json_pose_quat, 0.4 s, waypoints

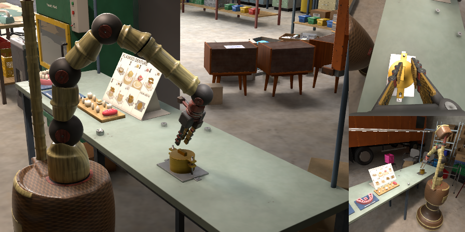R 481 -99 989, -1 54 -84, 96 23 14, 26. Base. Camera -428 -1745 1786, 44 83 -35, 88 -47 0
{"arm": {"position": [0.481, -0.099, 0.989], "rotation": [0.173, -0.581, -0.763, -0.222], "gripper": 0.026}, "base": [0.000, 0.000, 0.000]}

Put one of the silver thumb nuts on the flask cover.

{"arm": {"position": [0.507, -0.027, 1.005], "rotation": [-0.040, -0.378, -0.889, -0.254], "gripper": 0.043}}
